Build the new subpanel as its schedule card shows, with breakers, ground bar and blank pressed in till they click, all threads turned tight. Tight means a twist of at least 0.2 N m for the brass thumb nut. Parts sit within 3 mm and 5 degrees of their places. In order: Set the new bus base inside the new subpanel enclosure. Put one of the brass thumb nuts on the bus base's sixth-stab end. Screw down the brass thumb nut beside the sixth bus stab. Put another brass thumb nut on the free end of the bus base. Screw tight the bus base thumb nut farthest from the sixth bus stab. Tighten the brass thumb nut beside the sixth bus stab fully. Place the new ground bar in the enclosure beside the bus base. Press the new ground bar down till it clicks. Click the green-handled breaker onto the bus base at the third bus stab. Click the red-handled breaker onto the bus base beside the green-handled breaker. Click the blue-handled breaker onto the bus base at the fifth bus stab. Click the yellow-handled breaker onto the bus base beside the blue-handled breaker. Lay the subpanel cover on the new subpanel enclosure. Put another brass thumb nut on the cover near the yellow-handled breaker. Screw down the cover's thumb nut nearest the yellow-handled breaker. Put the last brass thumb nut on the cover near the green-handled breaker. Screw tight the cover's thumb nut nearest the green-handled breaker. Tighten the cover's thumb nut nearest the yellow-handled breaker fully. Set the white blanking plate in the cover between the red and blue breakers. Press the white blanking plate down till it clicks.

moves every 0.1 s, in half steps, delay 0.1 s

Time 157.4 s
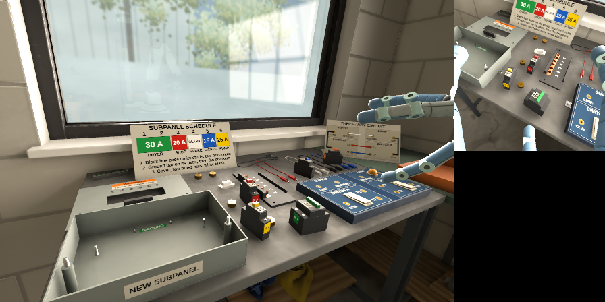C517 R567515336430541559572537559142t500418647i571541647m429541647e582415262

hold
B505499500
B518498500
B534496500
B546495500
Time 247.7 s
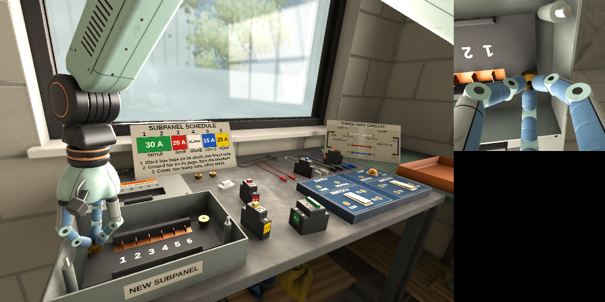C517 R442569332493600497400493503009t500487646i511506646m489506647e506450306

R500500500509384504500t500501500i499500500m501499500
R500500500507384504500t500506497i493496496m507496496
R500502500507384504500t500510495i487492492m513493492
R500502500509384504500t500498501i502501501m498501501
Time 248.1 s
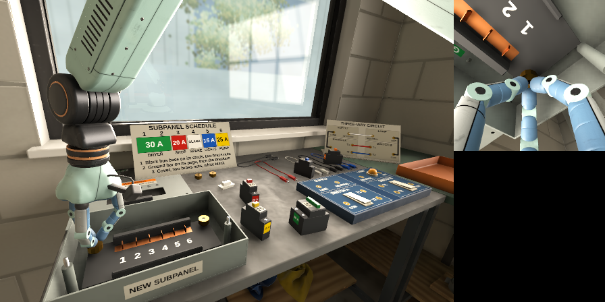C517 R442569332493600497434493425002t500490645i508505645m493504645e506450306

R500500500509384504500t500499501i500500501m501500500
R500498500509382504500t500498502i503502502m497502502
R500500500507384504500t500499501
R500504500507384504500
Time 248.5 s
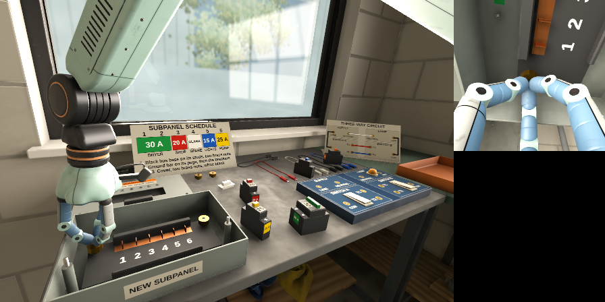C517 R442569332493600497516498401002t500490646i508504646m493504645e506450306

R500510500507392504500
R500520500505432503500
R498526500502484500500m499501500
R498528500497544497500
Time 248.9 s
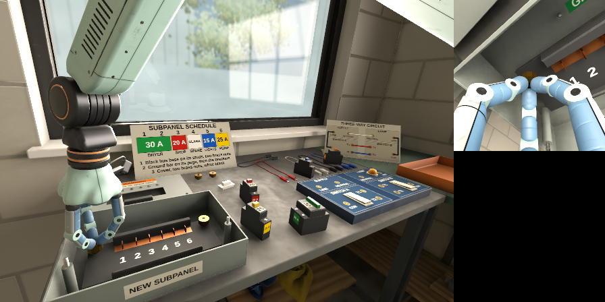C517 R442570332493600497577504436004t500490646i508506645m491505646e506450306

R498528500493592496500i502500502
R500528498491614496500t500501500i499498500m502498499
R500528498489620495500t500506497i492495496m508494495
R500528498489620495500t500511495i487491492m515491491
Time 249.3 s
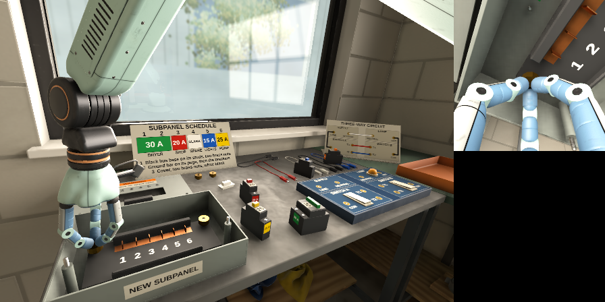C517 R442571332492600498534501406004t500491645i509506645m492505646e506451306

R501526496489618495500t500512494i486491490m516491489
R501526494489620495500t500512494i485490489m516491488
R499526494489620495500i484490489
R497524493489620495500
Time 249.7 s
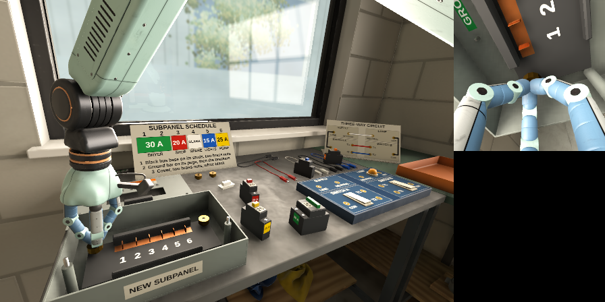C517 R442571333492600498449494414000t500494643i506504644m495504644e506451307

R497524493489620495500
R495524495489618495500m516490489
R495524495489618495500
R497524495489620495500
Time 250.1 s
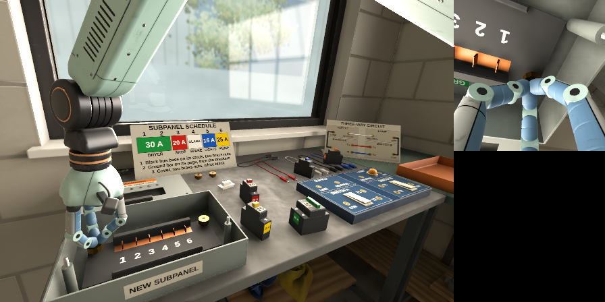C517 R442571332493600498401493484000t500494643i506504643m495503643e506451307

R499524494491620496500
R499524494491618496500
R497524493490618498500
R495524495490618498500
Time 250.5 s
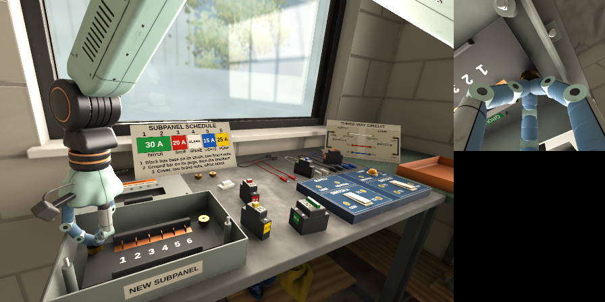C517 R442571332493600498425496566000t500494643i506504643m495503643e506451307

R495524497489620495500
R495524497491620496500
R494524499491620496500
R494524499490620498500
